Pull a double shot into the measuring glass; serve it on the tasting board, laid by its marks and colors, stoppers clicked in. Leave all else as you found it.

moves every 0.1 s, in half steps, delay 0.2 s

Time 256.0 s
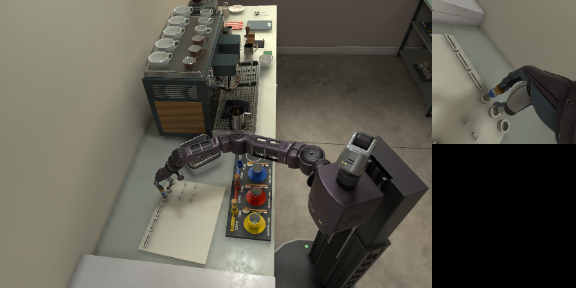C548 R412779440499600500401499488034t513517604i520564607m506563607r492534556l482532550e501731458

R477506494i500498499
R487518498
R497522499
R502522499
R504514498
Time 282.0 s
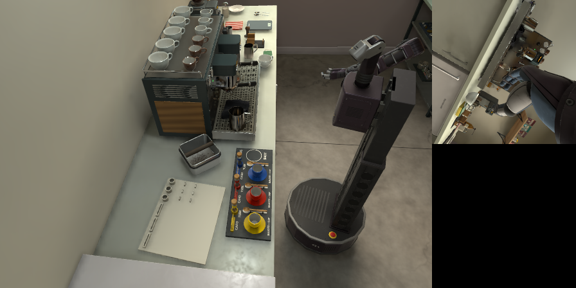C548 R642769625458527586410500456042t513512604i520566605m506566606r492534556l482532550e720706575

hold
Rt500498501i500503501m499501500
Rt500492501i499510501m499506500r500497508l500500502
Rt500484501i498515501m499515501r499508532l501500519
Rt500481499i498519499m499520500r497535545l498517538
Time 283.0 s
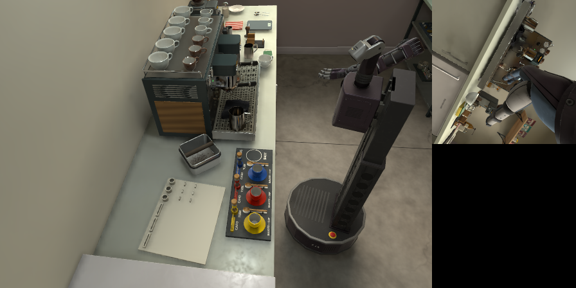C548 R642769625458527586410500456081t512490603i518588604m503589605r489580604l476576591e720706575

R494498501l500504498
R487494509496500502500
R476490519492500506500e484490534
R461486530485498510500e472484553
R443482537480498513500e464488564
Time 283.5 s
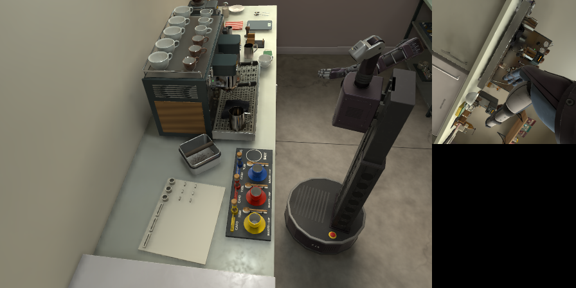C548 R641769626457528586410498456081t512490603i517589604m504590606r489590602l476588586e718705578

R423480543474500519500e454492576
R404478542466500525500e443498585
R385478536458500531500e431506591
R368480525449500536500e419520591
R354484514438502542500e414534589
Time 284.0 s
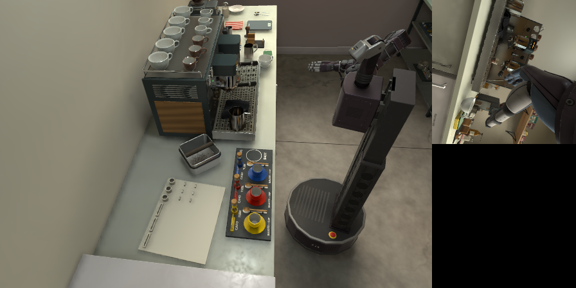C548 R622764637451541577413472459081t512490603i517589604m504590606r489590602l476588586e705704598

R347488502428504547500e410552582
R349492492420508549500e404568571
R356496486410510552500e410586557
R372500484404514553500
R388504485399518553500e423598525
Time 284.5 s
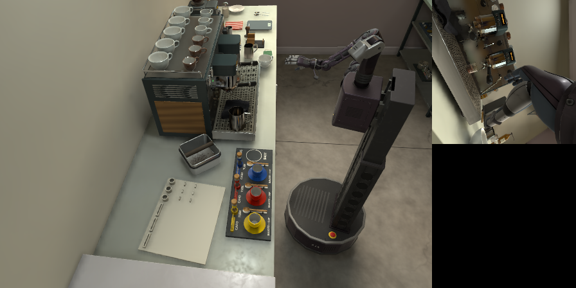C548 R583762638433558546434425497081t512490603i517589604m504590606r489590602l476588586e681719618

R411514491396522551500e435604510
R434524499396524546500e452608494
R456530507403526543500e464600483
R473536512411528538500e472590477
R485540515422528532500e481576474
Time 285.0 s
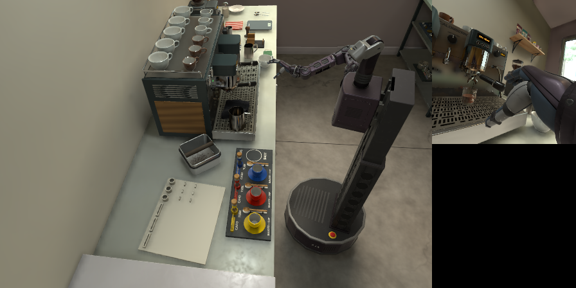C548 R558765635412547509475439576081t512490603i517589604m504590606r489590602l476588586e666746620

R496540514434524526500e488564473
R501534511448520521500e494550476
R504524507465514514500e497534481
R502514504481508508500
R500506500492504502500
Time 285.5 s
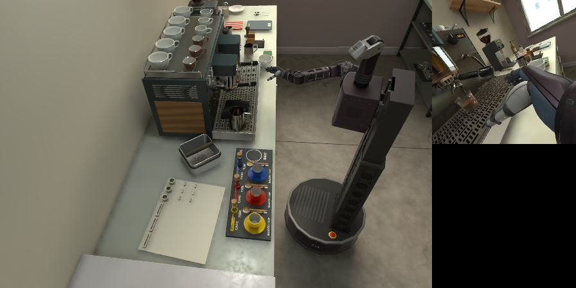C548 R555774639404527505504494600081t512490603i517589604m504590606r489590602l476588586e663761614

hold
hold
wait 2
R501498497
R503498496
hold
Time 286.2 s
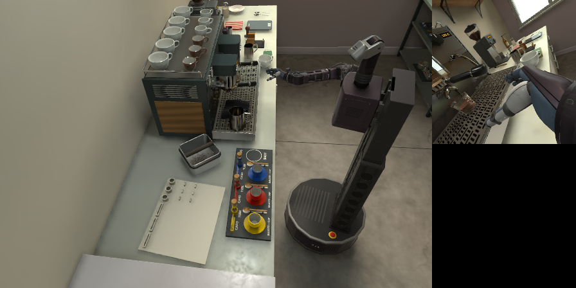C548 R556776639404526506507500600081t512490603i517589604m504590606r489590602l476588586e662762613

hold
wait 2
R470502500t500503501i500498501m500497500r500497500l500498501e475528486
R438506503e442556472
R410510505t500502501e411560465
R396512505e396542471
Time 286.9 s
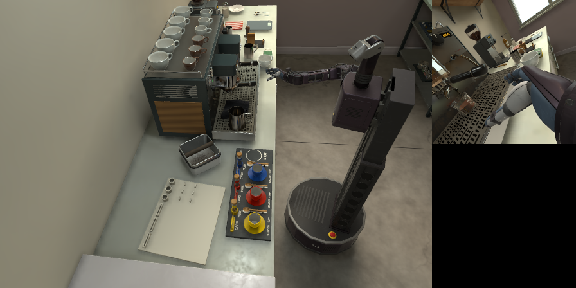C548 R552776639404526506507500600081t512491604i517588604m504588606r490589602l476587586e657767610

R406510502e405522478
R428506500l500499501e428508484
R463502499
Rl501500500
R501498497
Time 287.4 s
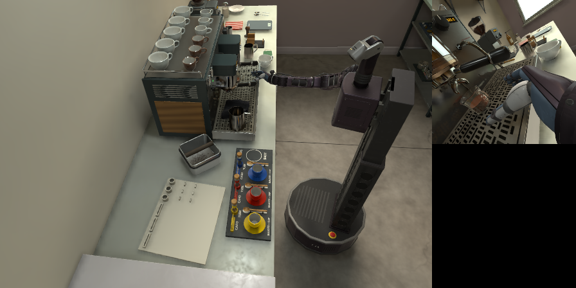C548 R530779640404526506506500600081t512492604i517587605m504587606r490587602l476586587e636773605

Rl500501500
hold
hold
R479498502
R457496505
R441496504
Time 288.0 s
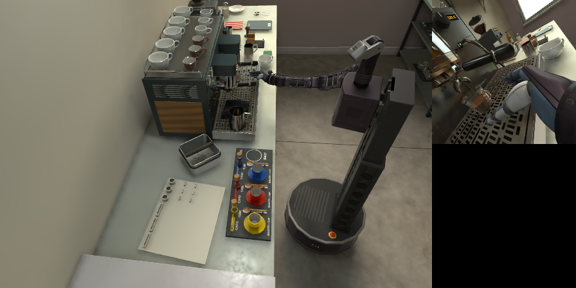C548 R529779641404526506507500600081t512492604i517587605m504587606r490587602l476586587e634773604

R436498502
R436498502
R440496502
R449496502e442478485
R457498500e452478487
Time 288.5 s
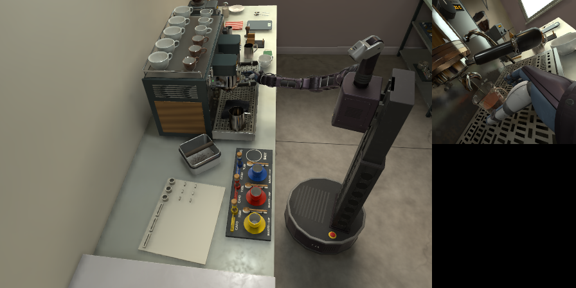C548 R513778642404526506506500600081t512492604i517587605m504587606r490587602l476586587e617771599

R475498500
hold
hold
hold
hold
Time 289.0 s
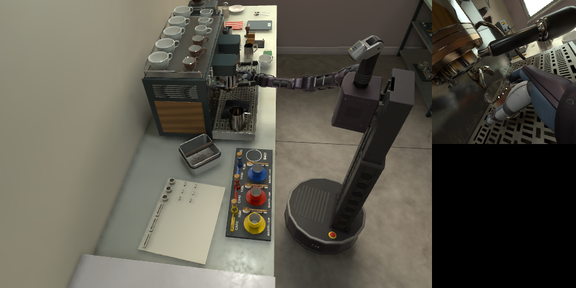C548 R505778643404526506507500600081t512492604i517587605m504587606r490587602l476586587e610768597

hold
Rt500513500i500489500m500489499r500489500l500493503
hold
Rt500512500i500490500m500489500r500489500
Rt500510500i500490500m500488501r500489500l501491503
Rt500513500i500488500m500488500r500489500l501483502
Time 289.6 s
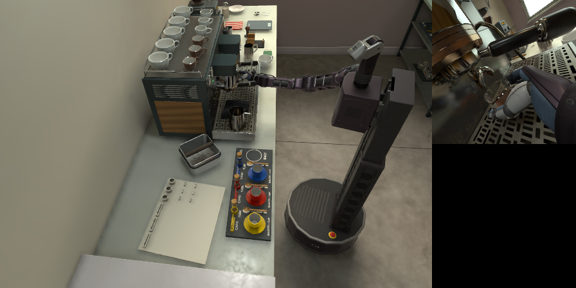C548 R505778643404526506507500600059t513505604i517576605m504576605r490576602l476580590e610768597

Ri500489500m500488500r500489500
Rt500506500i500501500m500501500r500498500l500497500
Rt501515499i500500499m500501500
Rt501522497i500496500m500500499r500502499
Ri500493500m500496499r500498499
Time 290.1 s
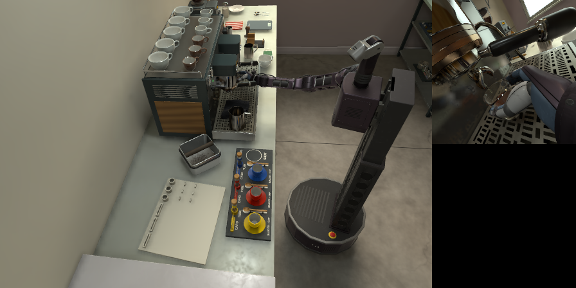C548 R505778643404526506507500600051t513508605i517571606m504571606r489569603l477567592e610768597

Ri500489500m500492499l500499500
Ri500488499m500491498
hold
Rm500493499
hold
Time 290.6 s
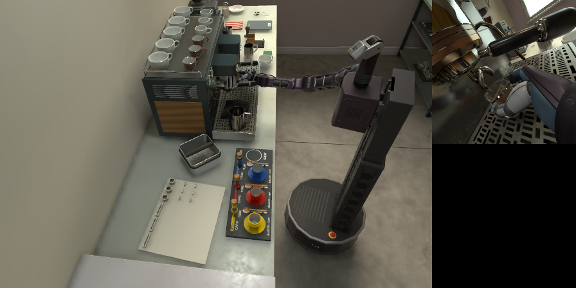C548 R505778643404526506507500600049t513510605i518571605m503571605r489569602l477568592e610768597

hold
hold
hold
R504498498
hold
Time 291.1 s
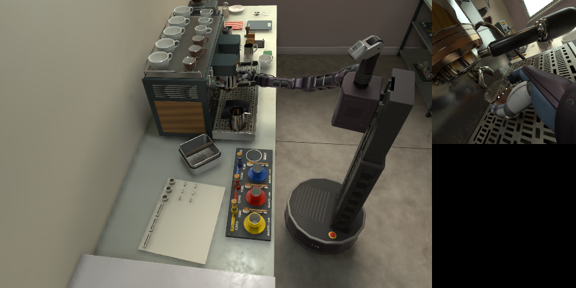C548 R505778643404526506507500600049t513509605i518571605m503571605r489569602l477568592e610768597

Rt500520497i500491499
hold
R501496497
R510488497
R522482495
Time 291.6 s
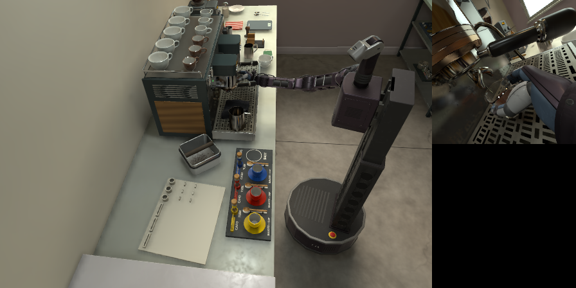C548 R506778643404526506507500600049t513510605i518571605m503571605r489569602l477568592e611768597

R549484494
R576490494
R591494492e596516531
R592496490e596508528
R592496490e596504524
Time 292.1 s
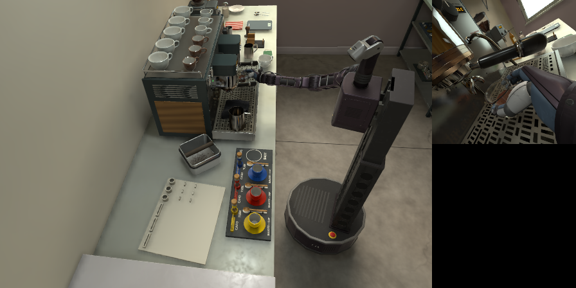C548 R520776642404526507507500600049t512510604i518571605m503571605r489570602l477568592e626771603

R590496491e594498520
R591496488501498502500e596492519
R589498480e594496507
R581498461500496500500e587504493
R570498440500492500500e577504486
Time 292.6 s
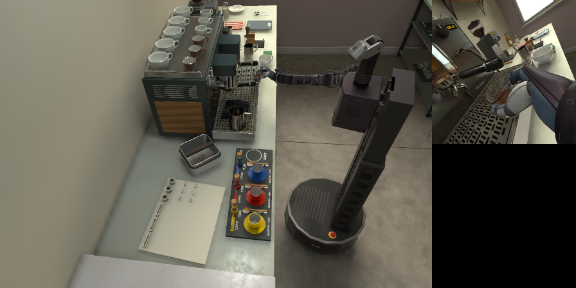C548 R544775639404526506506500600049t512510604i518571605m503571605r489570602l477568592e651771608

R544500420503490501500e553506485
R520502406503488501500e529514482
R498502399500488500500e506524477
R488502396498486501500e490530473
R483502396500486500500e483530473
